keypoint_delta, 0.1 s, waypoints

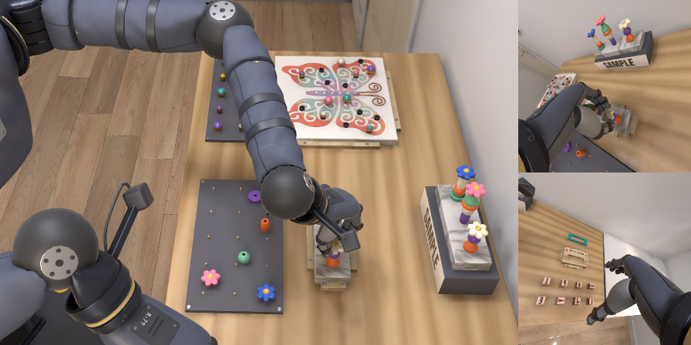R -78 647 299, 0 100 0, 91 0 -41, 96, tips 15 -12 123, 21 106 124, 4 106 125, -13 107 122, -28 104 102. L 129 822 608, 1 100 0, -74 1 -67, 24, tips 15 -26 124, 23 -65 125, 6 -65 125, -10 -40 61, -21 -40 55. Camera 890, 0 73 68, 100 0 0

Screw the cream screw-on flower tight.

R501500501499500499499499499 L503500500503500521493500479t500490497i499505499m500505498r500499497l501500499
